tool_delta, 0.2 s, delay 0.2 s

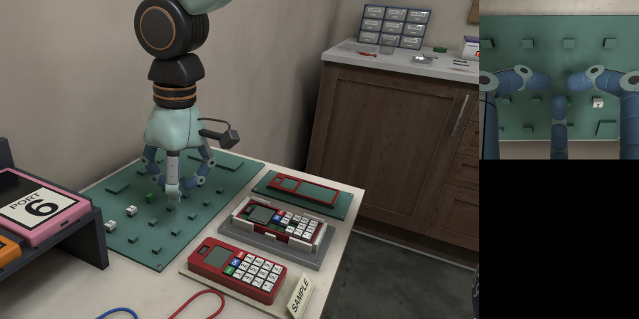R -80 313 477, 0 100 -1, -84 0 -55, 19, tips 0 -18 133, 15 9 133, -15 9 133. Base. Camera 345, 3 46 89, 100 -6 0

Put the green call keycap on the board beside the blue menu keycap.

R466532510499499500501t500500500i500500500m500500500 B500500500
